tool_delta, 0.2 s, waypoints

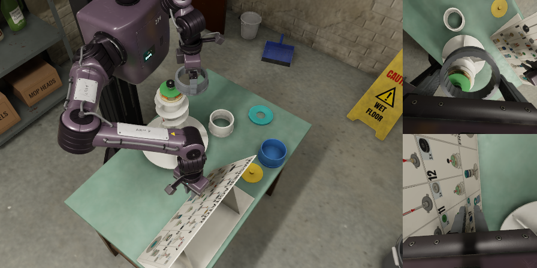R -12 1042 497, 0 100 0, -78 0 62, 15. L -15 787 785, 1 100 0, 13 0 -99, 105. Base. Camera 1915, 2 82 58, 100 -2 0

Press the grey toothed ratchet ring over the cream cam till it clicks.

R500500500 L454480498500499500491 B500500500
